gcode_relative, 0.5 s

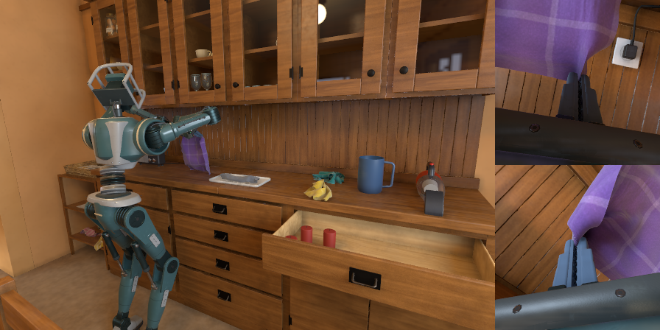R 539 -99 447, 88 -7 -47, -37 53 -76, 2. L 563 73 446, 88 -7 -47, 8 100 0, 2. Base. Camera -851 -1266 599, 85 50 -20, 50 -87 -3

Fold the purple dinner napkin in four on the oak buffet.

T1 G91 G1 X-59.5 Y5.0 Z-32.7 A1.0 B12.7 C0.2 S3.1
T2 G91 G1 X-59.6 Y4.8 Z-31.9 A1.0 B12.9 C-0.1 S3.0
